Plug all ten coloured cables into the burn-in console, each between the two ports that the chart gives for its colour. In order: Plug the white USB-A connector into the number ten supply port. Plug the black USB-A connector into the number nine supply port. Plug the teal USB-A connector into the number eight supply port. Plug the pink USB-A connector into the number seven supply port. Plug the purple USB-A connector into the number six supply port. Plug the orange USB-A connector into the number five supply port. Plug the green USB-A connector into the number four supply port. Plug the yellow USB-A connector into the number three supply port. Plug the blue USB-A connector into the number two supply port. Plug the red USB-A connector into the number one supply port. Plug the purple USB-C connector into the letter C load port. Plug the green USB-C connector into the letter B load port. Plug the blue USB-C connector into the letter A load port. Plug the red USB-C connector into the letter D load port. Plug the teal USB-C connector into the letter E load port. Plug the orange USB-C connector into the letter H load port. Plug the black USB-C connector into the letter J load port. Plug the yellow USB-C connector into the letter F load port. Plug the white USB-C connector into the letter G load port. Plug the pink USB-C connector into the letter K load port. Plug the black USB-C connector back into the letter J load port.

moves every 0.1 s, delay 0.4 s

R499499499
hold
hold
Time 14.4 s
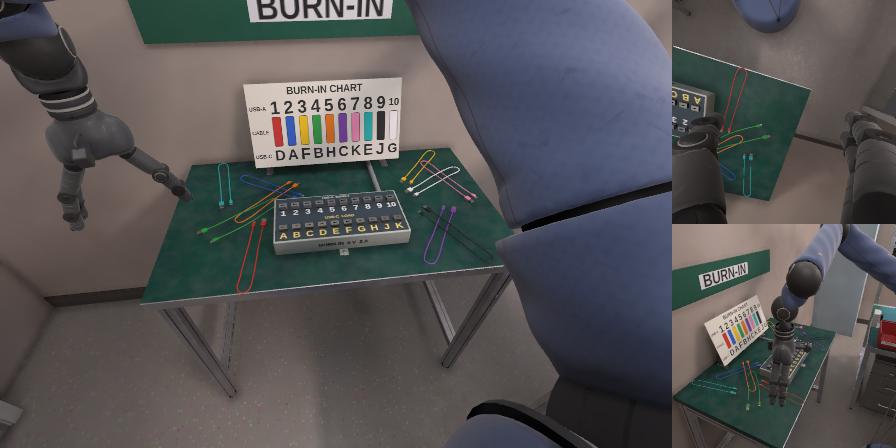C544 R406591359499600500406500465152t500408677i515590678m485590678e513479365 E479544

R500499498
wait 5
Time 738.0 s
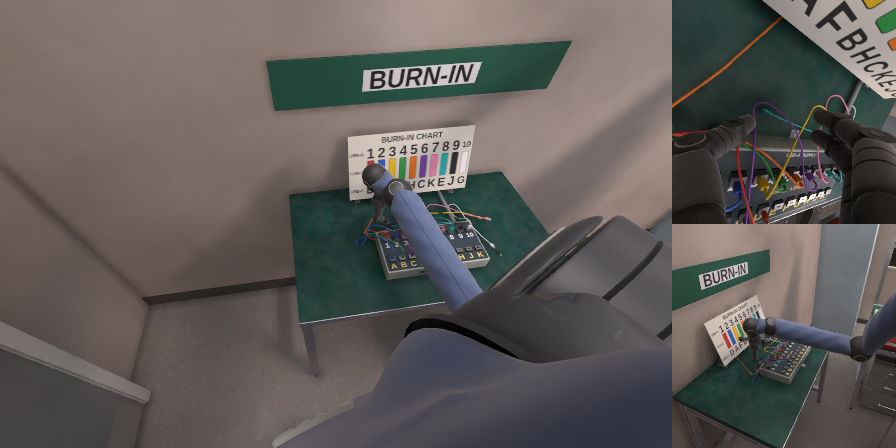C550 R559715444542588522578453540075t500451677i515548678m485548678e587675314 E465550

R498509495501506498500
R500502497
hold
hold
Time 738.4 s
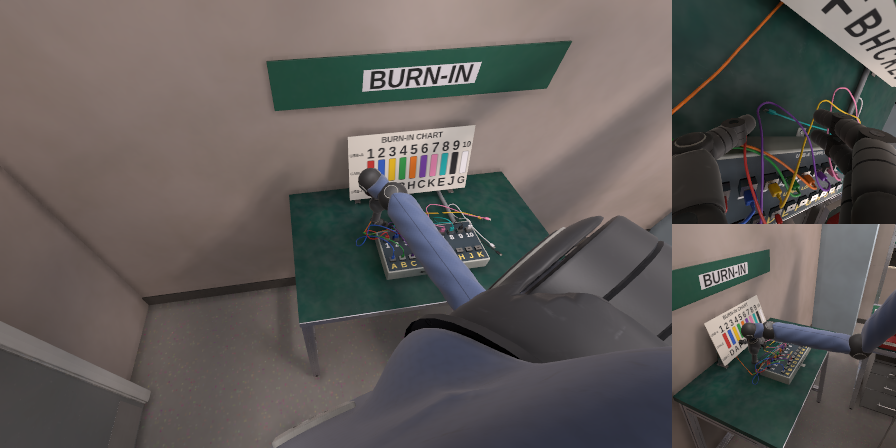C550 R558721442548586517581449530075t500451677i515548678m485548678e590673317 E465550

hold
hold
R499498500
R499499500
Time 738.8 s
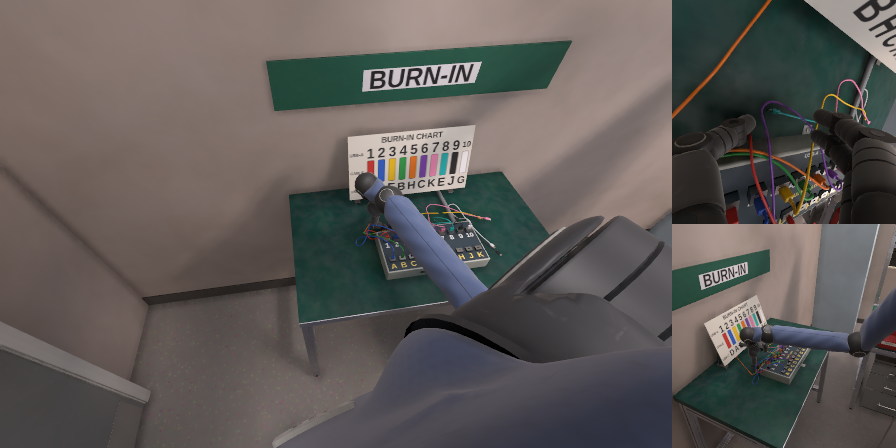C550 R558723441549586516581448527075t500451677i515548678m485548678e590672317 E465550

R499499499
hold
hold
hold
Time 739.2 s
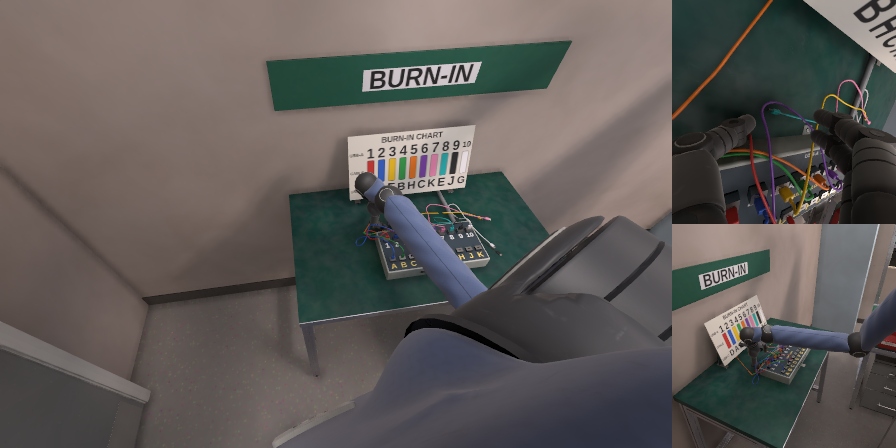C550 R558723441549586516581448527075t500451677i515548678m485548678e590672318 E465550

R500500499
R500502499
R500503498
R500503498
R500503498
R500498499
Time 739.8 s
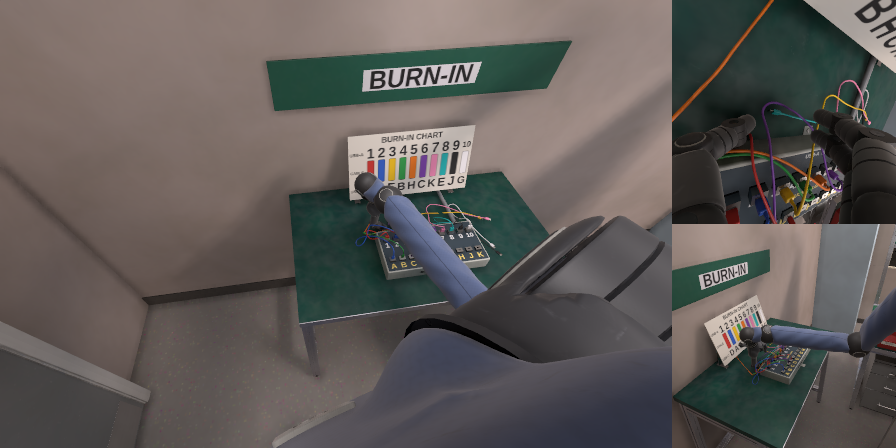C550 R558723441549586516581448527075t500451677i515548678m485548678e590672318 E465550

hold
hold
hold
hold
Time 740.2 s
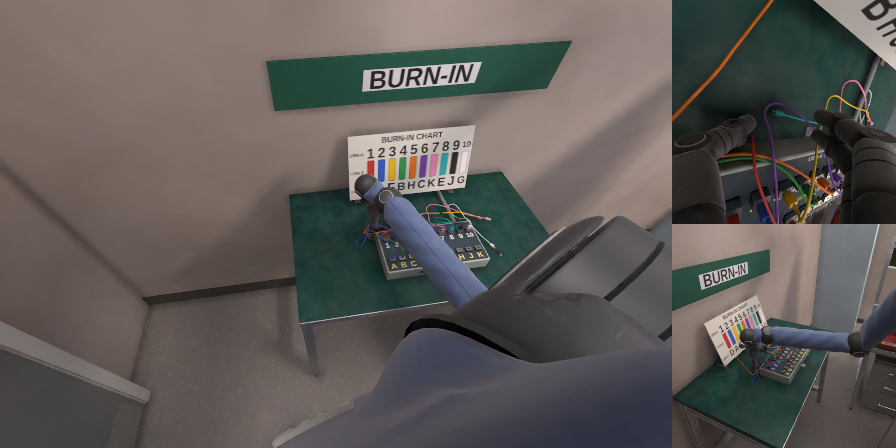C550 R558725441549586516581449527074t500451676i515548678m485548678e590672318 E465550

hold
R501498498
R503498498
R505498499
R509498499
R512498499
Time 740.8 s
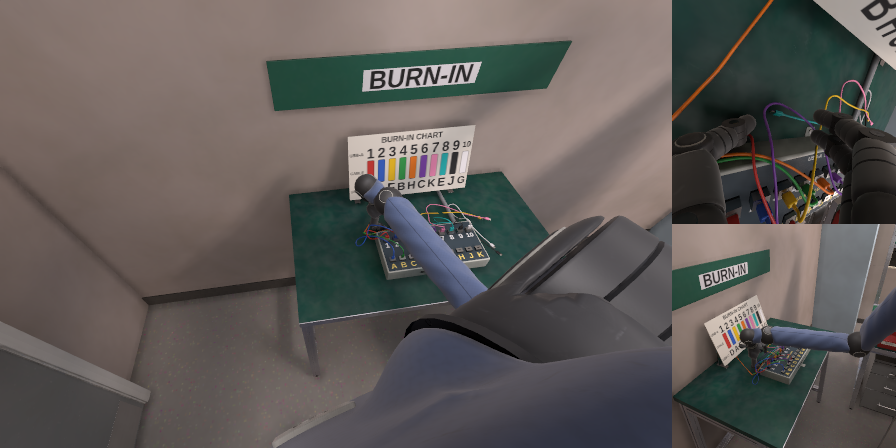C550 R558724441549586516581448527075t500451677i515548678m485548678e591672317 E465550

R515498498
R516498498
R516499499
R514499501
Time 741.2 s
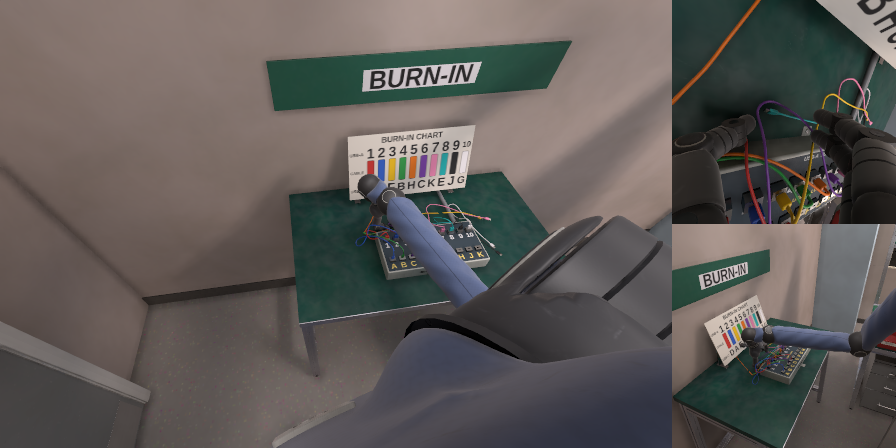C550 R562724441549586516581448527075t500451677i515548678m485548678e592672316 E465550

R510498506
R507498511
R503498514
R501498514
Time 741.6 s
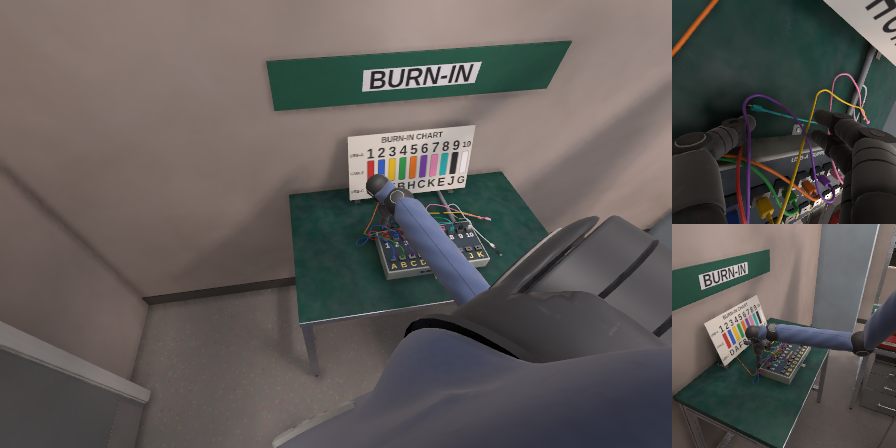C550 R569725441549586516581449527075t500451676i515548678m485548678e595672314 E465550

R501498514501500501500
R502498515502499501500
R502498515504499501500
R503498514505498501500
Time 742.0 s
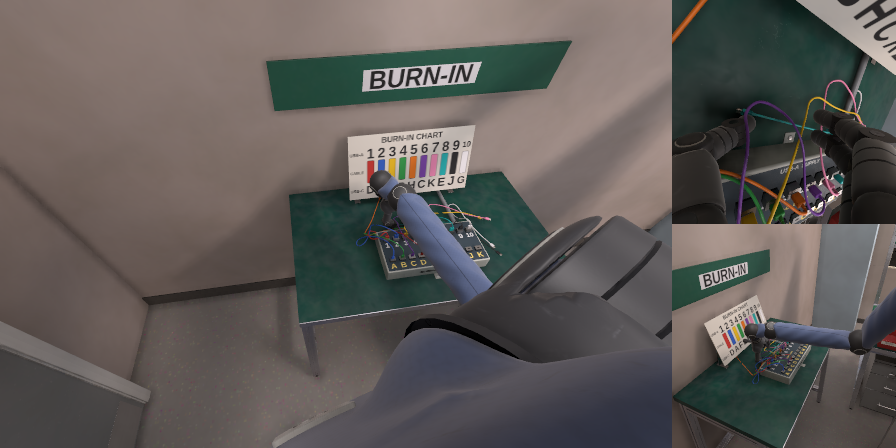C550 R571725447549586516581449527075t500451676i515548678m485548678e594671319 E465550

R504498513505498501500
R504498513504498501500
R505499513504498502500
R505499513505497502500
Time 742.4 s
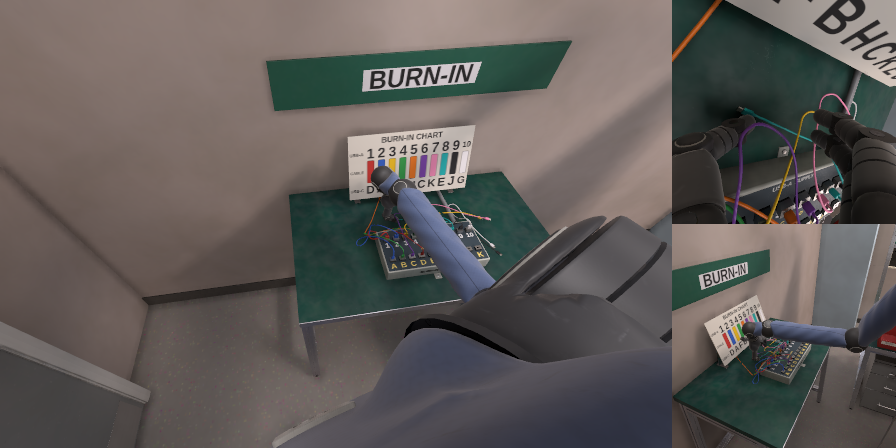C550 R572724454547586520582449526075t500451676i515548678m485548678e594669322 E465550

R505498513505498501500
R505498512504498501500
R503499509503498501500t500499500
R502498504503499500500
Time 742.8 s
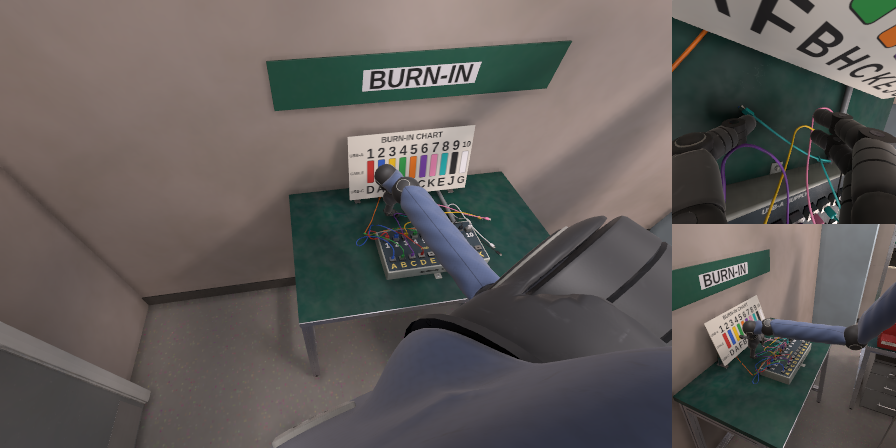C550 R574724460545586526582449526075t500451676i515548678m485548678e596667323 E465550

R501496500
R500494497501500500500
R499490497
R499486498
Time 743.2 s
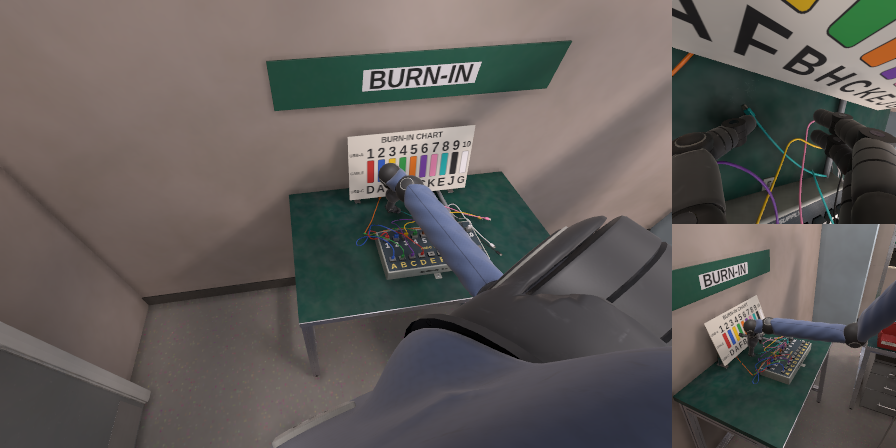C550 R575724465543585531582449525075t500451676i515548678m485548678e598666325 E465550

R500481499
R500479499
R500485499
hold
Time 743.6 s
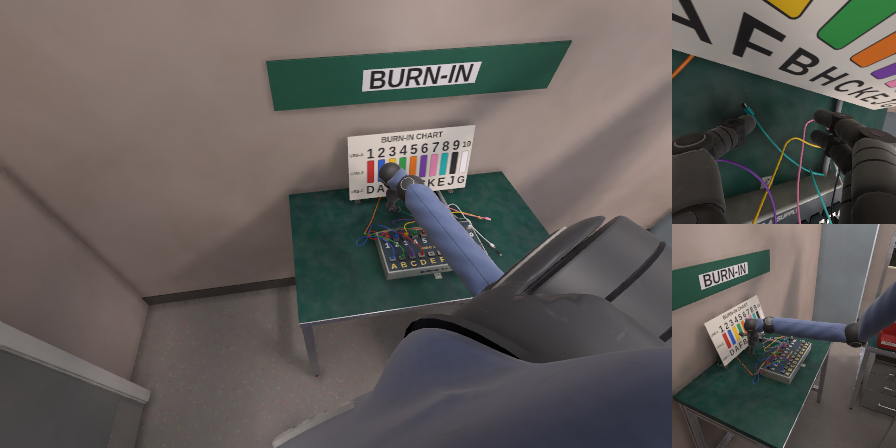C550 R575721464543585532582449525075t500450676i515548678m485548678e599666324 E465550

hold
R500498499
hold
hold
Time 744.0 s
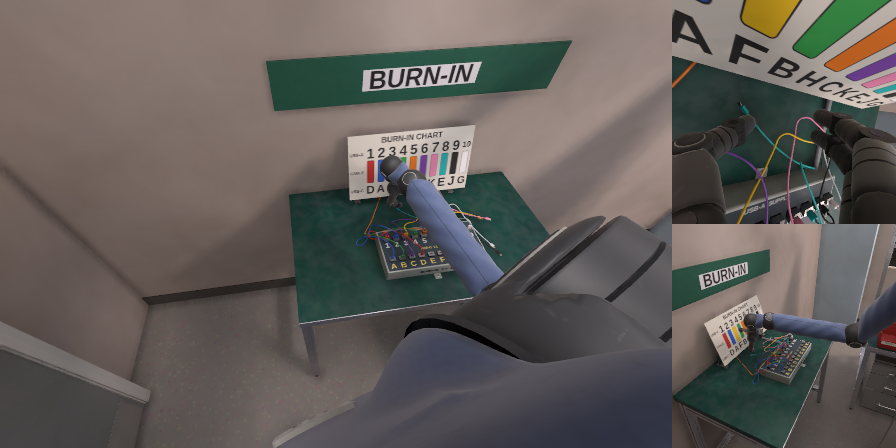C550 R575716464543585531582449525075t500450676i515548678m485548678e598666324 E465550

hold
R500498498
hold
hold
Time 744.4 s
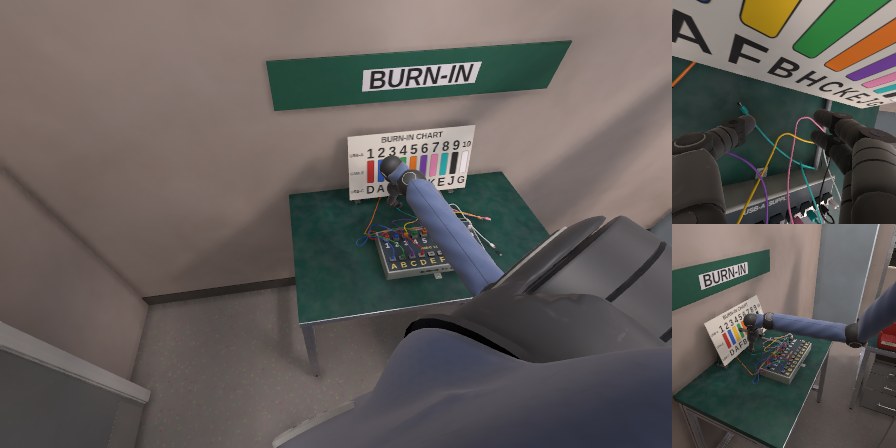C550 R575716464543585531582449525075t500450676i515548678m485548678e598666324 E465550

hold
R500493495t500507492i500492489m500492490
R500488491501501501500t500511487i500488484m500488485
R500485488507508507500t500513484i500488484m500487484
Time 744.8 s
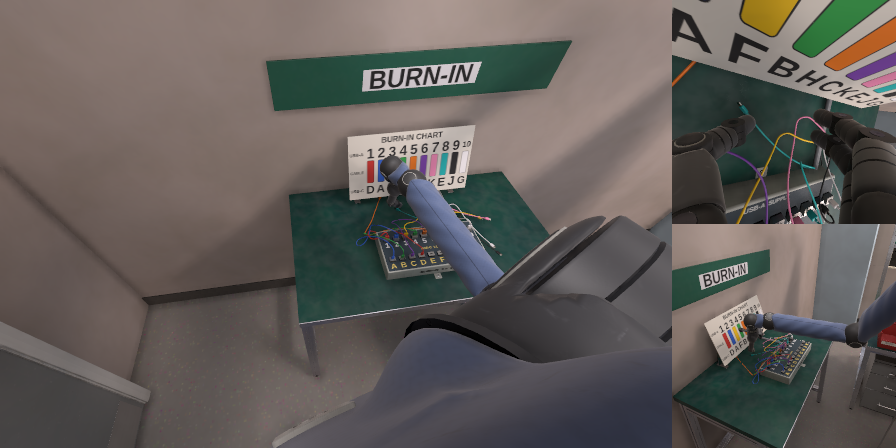C550 R575716464543585531582449525075t500450676i515548678m485548678e598666324 E465550

R500484486513516513500t500511489i500489491m500489490
R499484485520520519500i500489497m500489496
R498486485526522523500i500490499m500490499e502517452
R497490485529523525500t500502500i500489500m500489500
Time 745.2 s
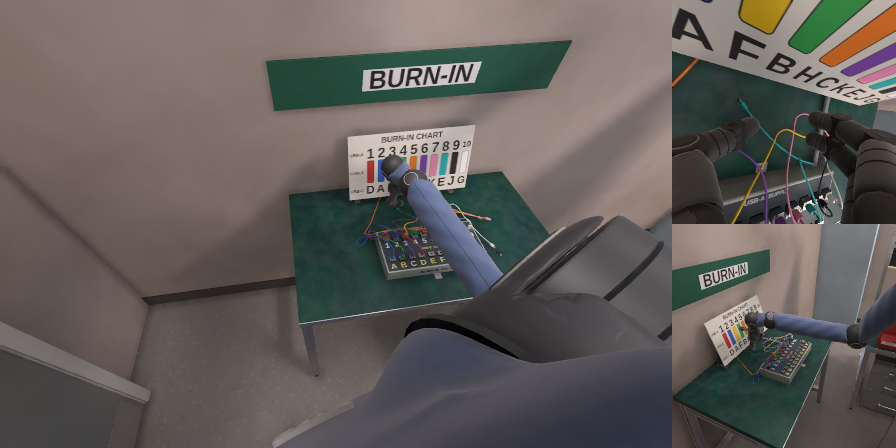C550 R575712461541585533585452519052t500461664i515536664m485536664e598668319 E465550

R495495487530523525500t500503500i500495500m500495500
R493502492529525524500t500506500i500495500m500495500
R492508498526528524500t500506500e493508473
R492512502519532524500t500505500e473512491
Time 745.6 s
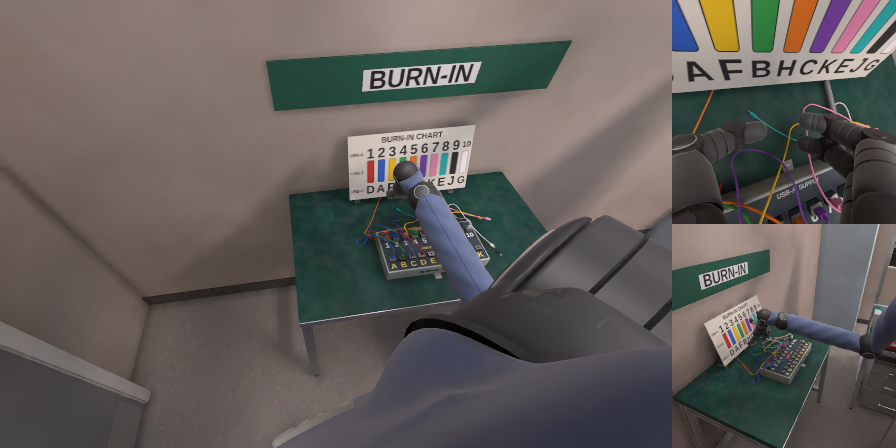C550 R574707456526582551596483478033t500469658i515524660m485524660e597676300 E465550

R493513504511535524500t500505500e457513508
R495510507503537524500t500505500e453509529
R496509507495537524500t500501499i500499499m500499499e458501547
R496509508488536523500t500503498i500497498m500496498e468492562
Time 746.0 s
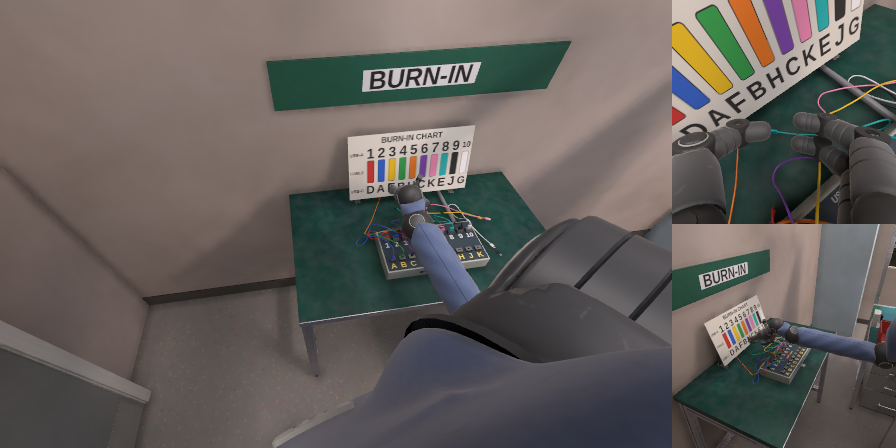C550 R571710456524569568577529443022t500475659i515519660m485519660e591681288 E465550

R497508509484535523500t500501499i500499499m500499499e478483571
R498507510481535524500t500503499i500498499m500498499e483477574
R500508509479534524500t500501501i500502501m500502501e483473573
R501509509480533522500t500500501e481469570
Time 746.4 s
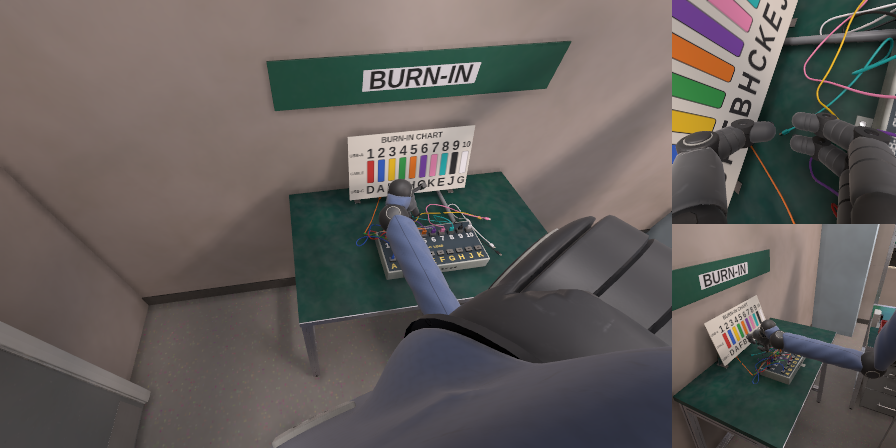C550 R570716458529582550523544413017t500478658i515518659m485518659e574682303 E465550

R500511508482531520500e478469562
R499515507487524515500e476475548
R499518504492516509500e475482534
R499514501497508504500e479489521
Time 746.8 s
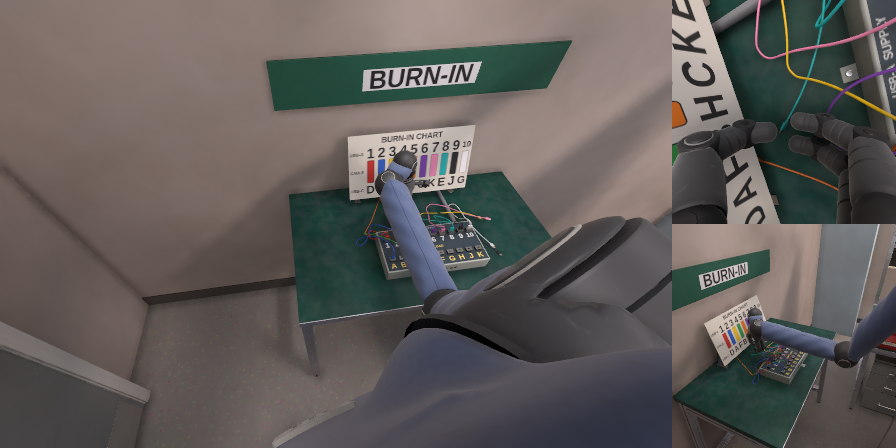C550 R570721461514598514466518408015t500480658i515518659m485518659e566673330 E465550

R499508500e483493513
R499504498e489496508
R500500499500500499500e493496506
Re494496505
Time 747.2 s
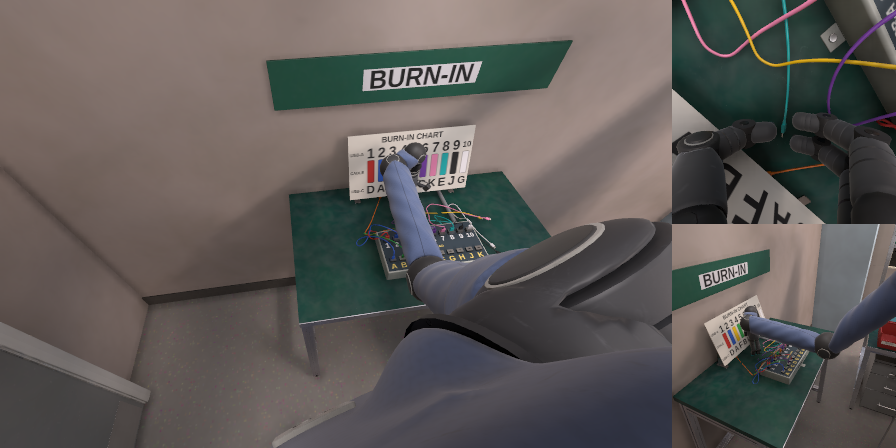C550 R569729463499600500442499419016t500480658i515519660m485518660e558666343 E465550

hold
hold
R499499498499502499500
R499502498499504497500
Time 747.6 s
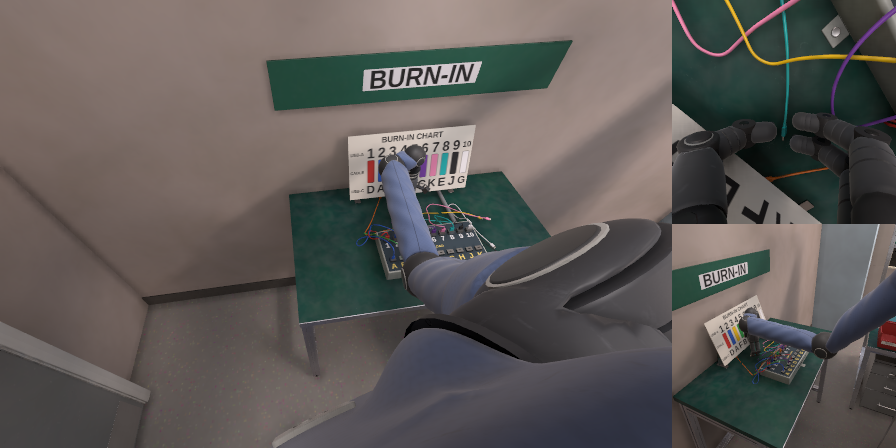C550 R569731463499600499442499419016t500480658i515519660m485518660e556665345 E465550

R498503499499505497500
R498503499499505497500
R499503499499504498500
R500503499
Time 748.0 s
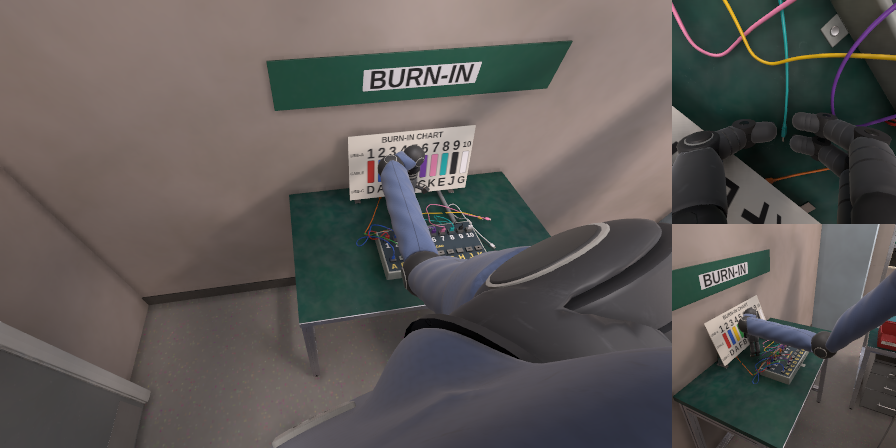C550 R569731463501600498439500421016t500480658i515519660m485518660e556665346 E465550

R499502499
R499501498
R500497498
hold
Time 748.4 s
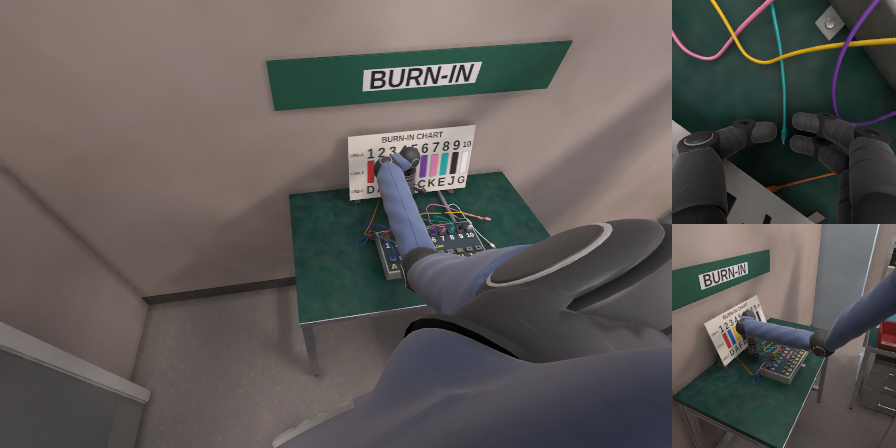C550 R569734463504600497435500424016t500480658i515519660m485518660e555664347 E465550

hold
hold
hold
hold
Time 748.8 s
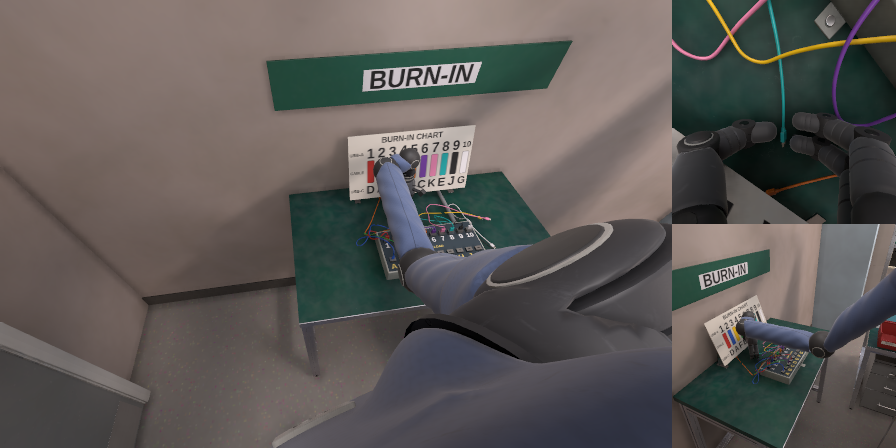C550 R569734463504600497435500424016t500480658i515519660m485518660e555664347 E465550

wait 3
R499497498
R498497497
R498498496
R498500495
R497501495
R496500494
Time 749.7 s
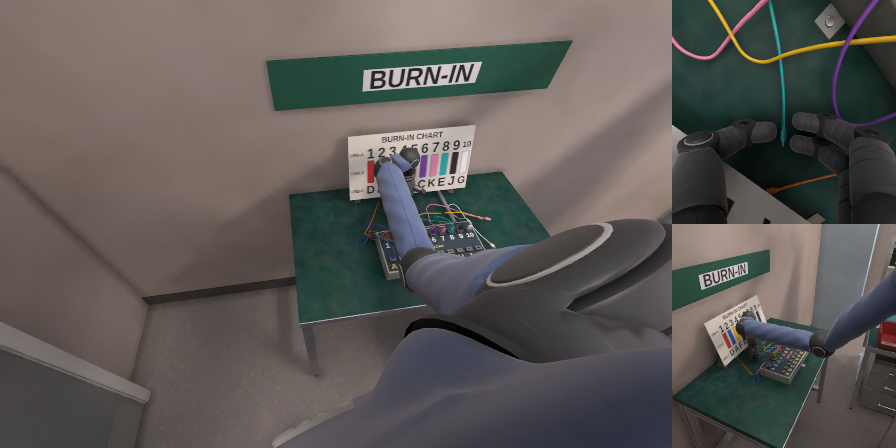C550 R568734463504600497435500424016t500480658i515519660m485518660e555664347 E465550

R496498494500499500500
R497497494500497500500
R497497494500496500500
R497498494500495500500
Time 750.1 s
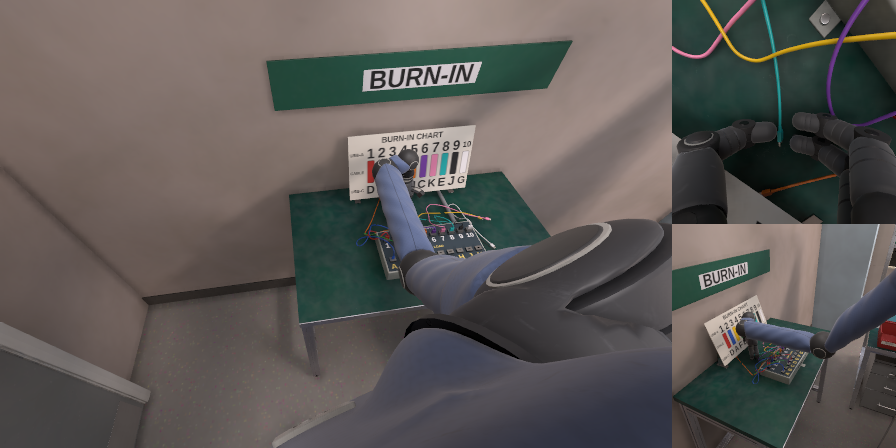C550 R567735461504600497435500424016t500480658i515519660m485518660e555665345 E465550

R496498494500495500500
R496497494500495500500
R497497494500495500500
R498498495500496500500
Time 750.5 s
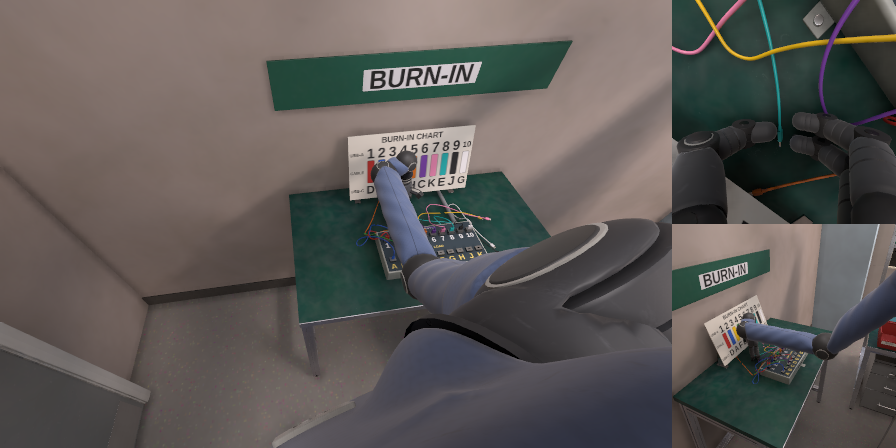C550 R565735460504600497440500420016t500480658i515519660m485518660e556666343 E465550

R498499497500497501500
R498500498
R499500498
R499498498
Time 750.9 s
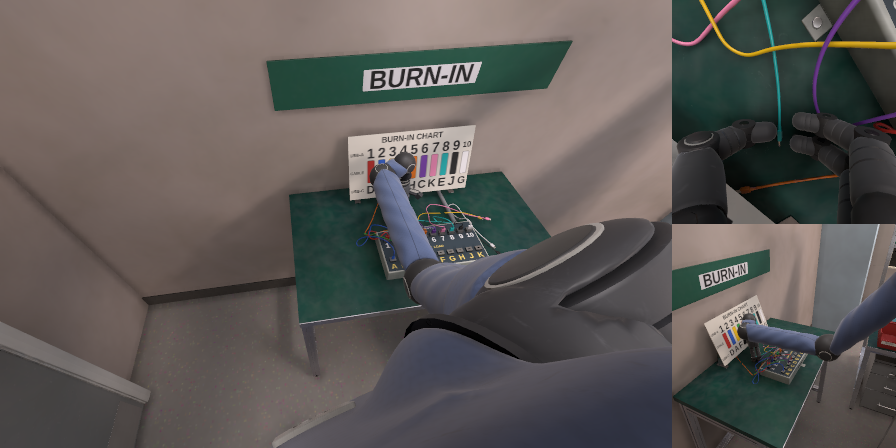C550 R564735458505600497445500416016t500480658i515519660m485518660e558668341 E465550

R500498499m500501501
hold
hold
Rm500501501
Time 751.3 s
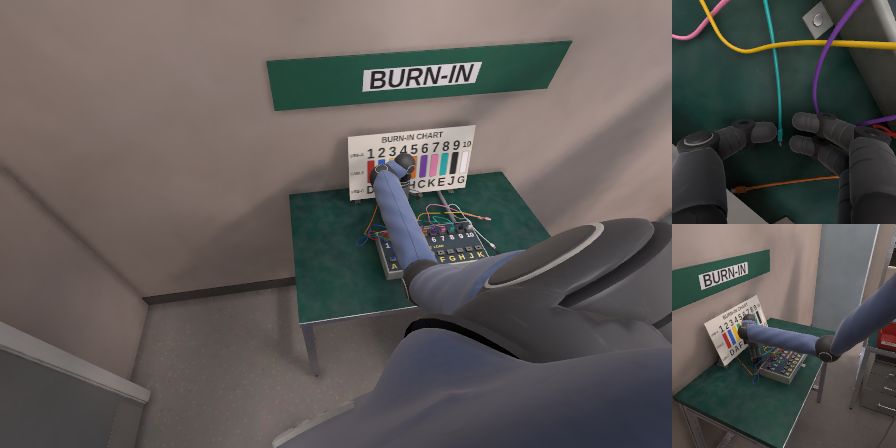C550 R564736458504600497446499416016t500480658i515519660m485518659e557668340 E465550

hold
hold
hold
R501497498m500501501
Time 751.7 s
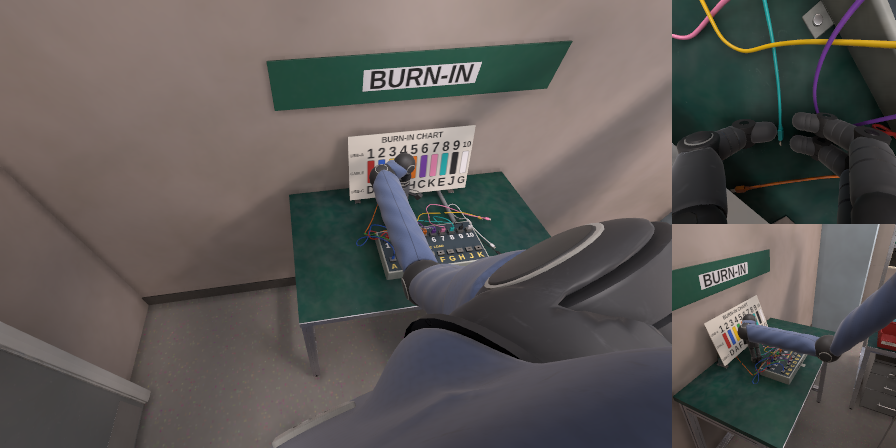C550 R564736458503600497446499416016t500480658i515519660m485518659e556668341 E465550

Rm500501502
R500498499
hold
Rm500500501
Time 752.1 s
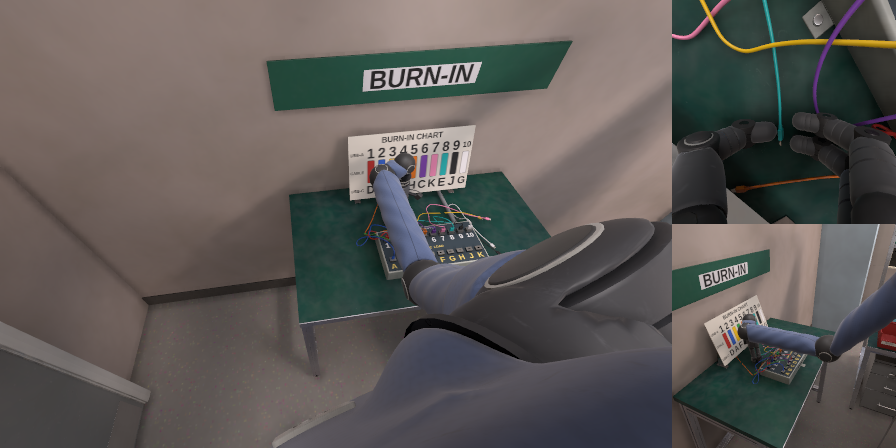C550 R564735458504600497446499416017t500480658i515519660m485519660e557668341 E465550

hold
R500498499501499500500
R501498498502494502500
R502498498503488504500
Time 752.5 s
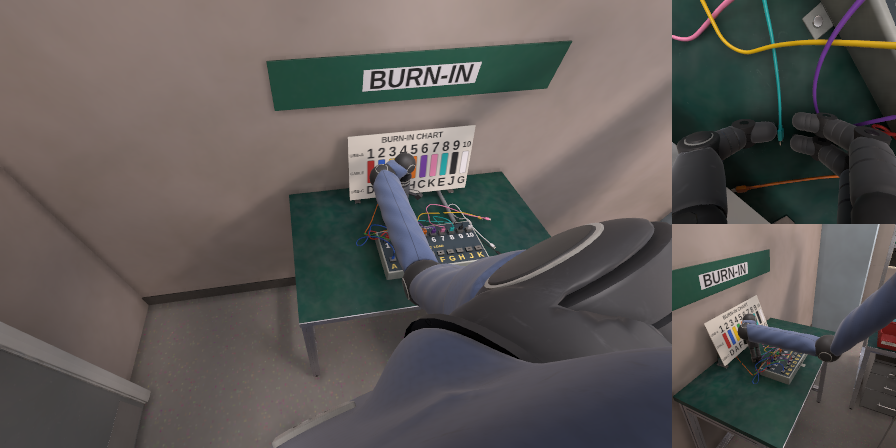C550 R564735458503600497446499416017t500480658i515519660m485519660e557668341 E465550

R502497498504485505500
R502497498504487504500
R502498498502492502500m500500499
hold
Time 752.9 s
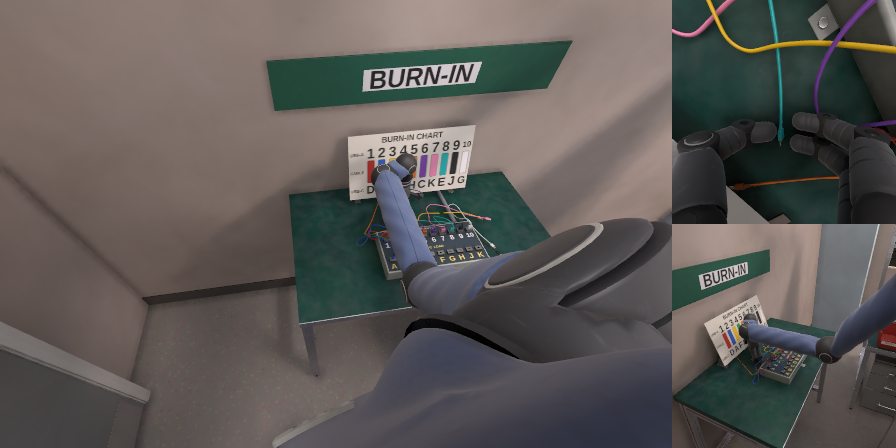C550 R564735458500600499454500411017t500480658i515519660m485519661e554670338 E465550

hold
hold
R500498498
R500499498t500501500m500499500
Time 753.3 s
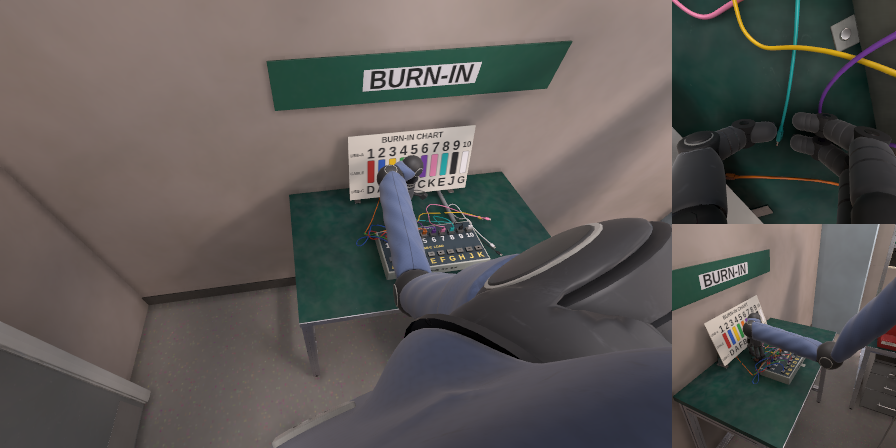C550 R565735458496600502466501406017t500480658i515519660m485519660e551671336 E465550

Rt500505500i500495500m500495500
hold
Rt500504500m500495500
Rt500503500i500496500m500495500
Rt500503500i500496501m500495500
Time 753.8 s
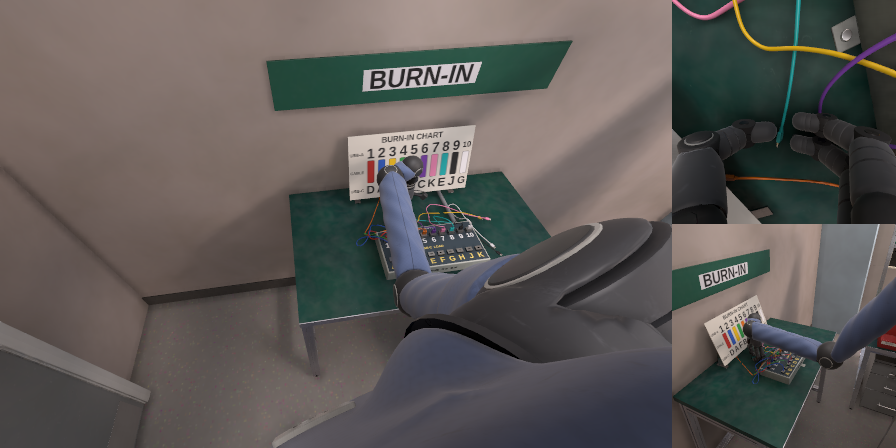C550 R565736457496600502466501406014t500481658i515518660m485518660e551672336 E465550

Rt500503500i500496501m500495500
Rt500499500i500496501m500495500
Ri500495500m500500499
Ri500495500
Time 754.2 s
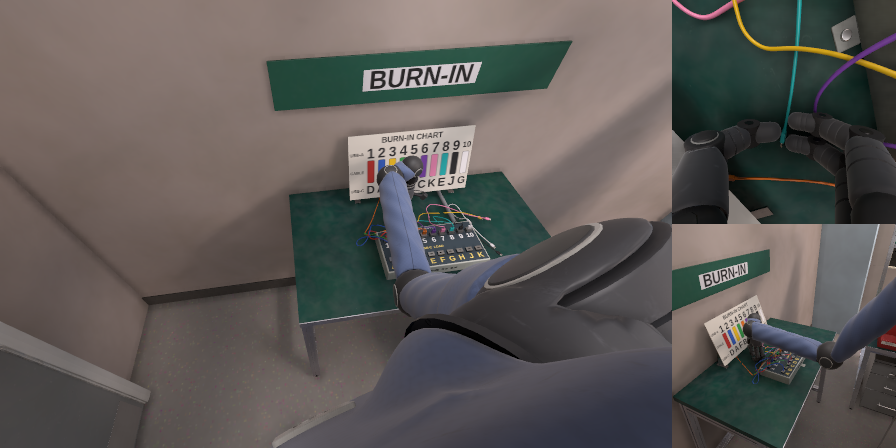C550 R565736458496600502466501406004t500486659i515513660m485511660e551671336 E465550

Ri500495500
Ri500495500
Rt500501500i500499500m500499500
Rt500504499i500499499m500497499
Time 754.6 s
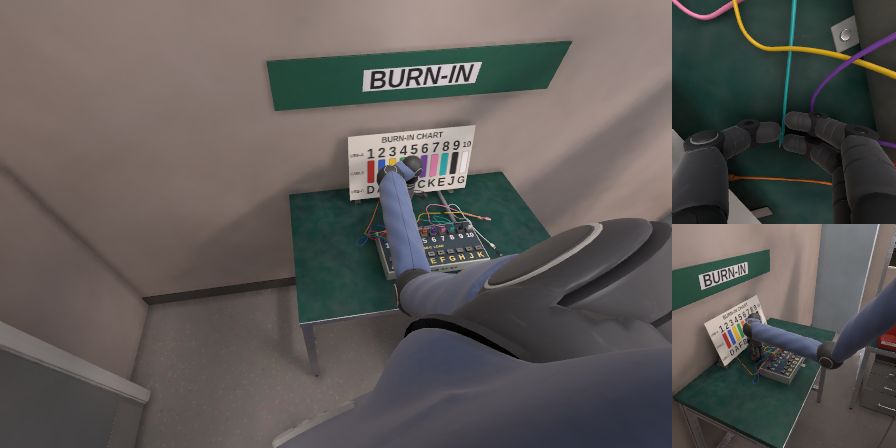C550 R565735458496600502466501406003t500484659i515509660m485510660e551671336 E465550

Rt500506497i500498498m500496498
Rt500506497i500497498m500495498
hold
Rt500503499
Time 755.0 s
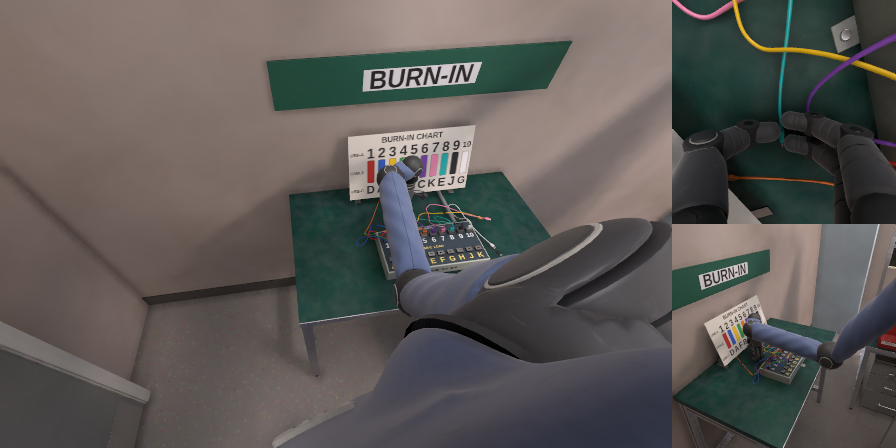C550 R565735458496600502466501406001t500485659i515506660m485511660e551671336 E465550

Ri500498499m500497499
hold
hold
R500496499t500502499
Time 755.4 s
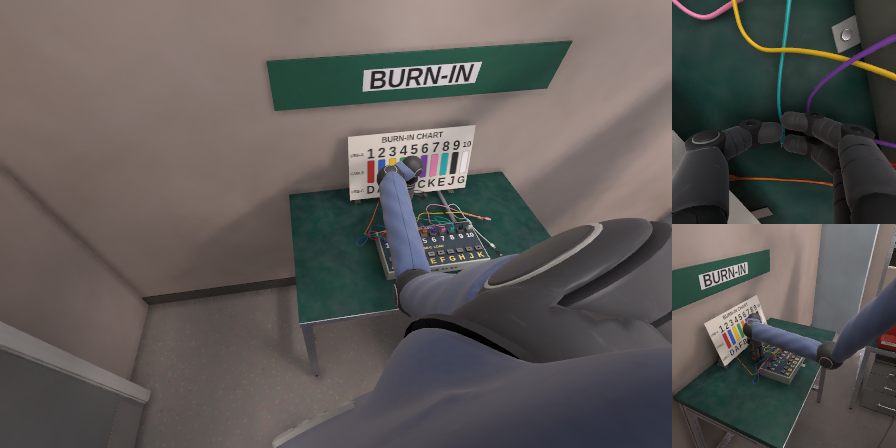C550 R565736458496600502466501406000t500487658i515506659m485510660e551672336 E465550

R500494499t500503498i500497499m500496498
R500491499t500503499i500498499
R500489498
R501486498
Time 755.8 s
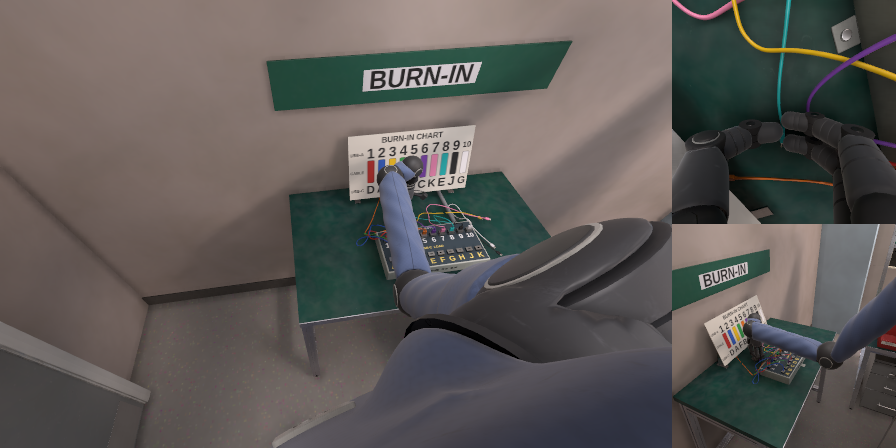C550 R565735458496600502466501406000t500487658i515506660m485510660e551671336 E465550

R500485499
R500489499500500501500
R500494499
hold
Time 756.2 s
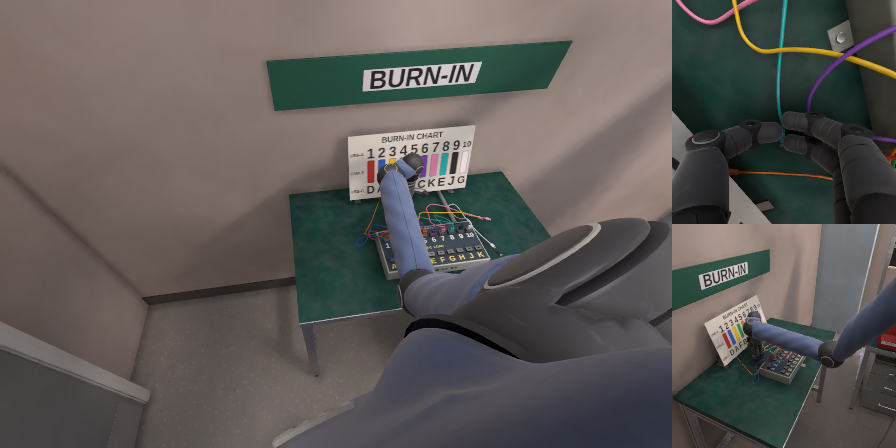C550 R565732457497600503466501406000t500487658i515506660m485510660e555671335 E465550

hold
hold
R500497498
R500493497
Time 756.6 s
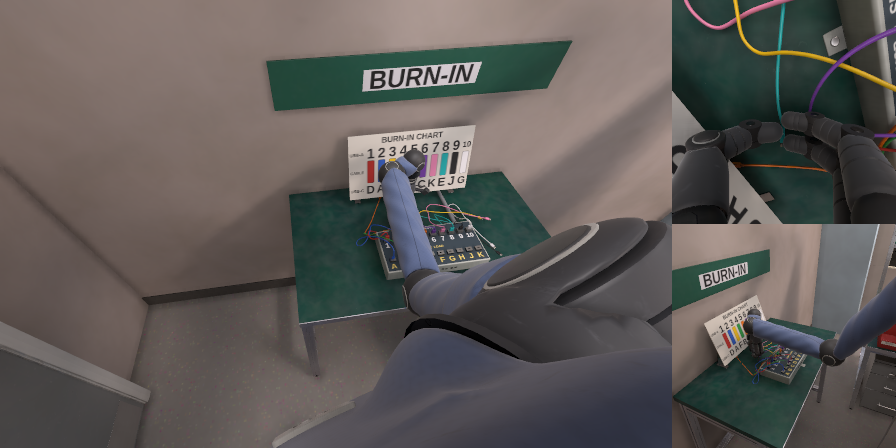C550 R565729458496600502466501406000t500487658i515506660m485510660e556671336 E465550

R501488497501499499500
R502481496502493492500
R501476493504485484500
R501474491506475476500i500497499
R500475490507468471500t500504498i500497498
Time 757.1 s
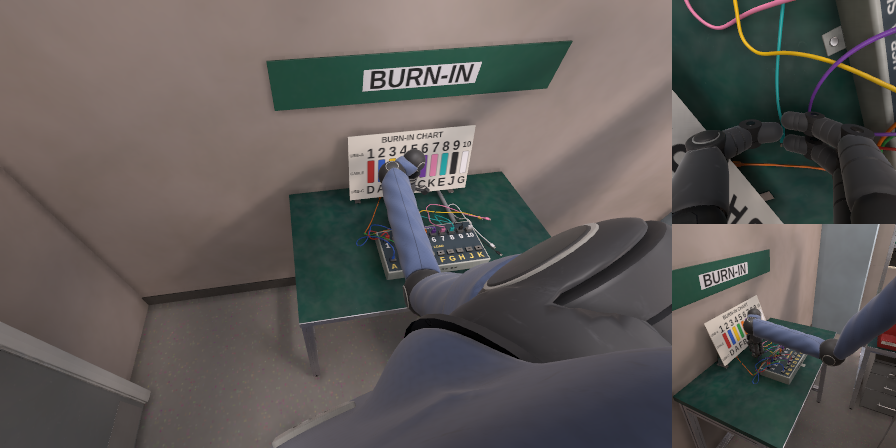C550 R565728457496600503466501406000t500487658i515506660m485510660e559671335 E465550

R499478490507464470500t500505498i500496498m500495498
R500480490506461472500t500506497m500494497
R501482490506460473500i500495497
R501482490505459475500t500507496i500494497m500493496
